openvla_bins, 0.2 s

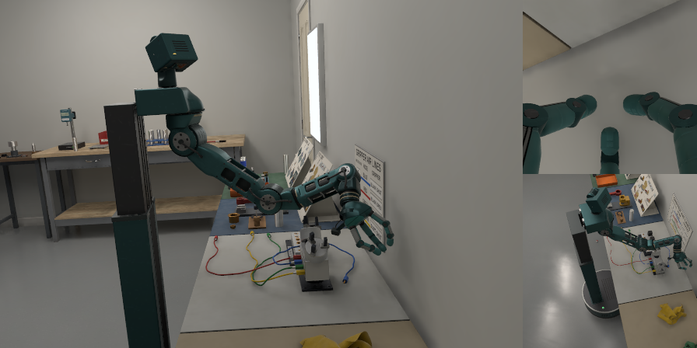R 353 211 1298, 58 76 -29, 78 -42 47, 31, tips 0 -23 152, 21 12 152, -21 12 152. Base. Camera 646, -6 -98 -20

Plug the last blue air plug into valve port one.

122 131 155 109 83 165 52 128 128 128 128 128 128 128 128 128 128 128 128
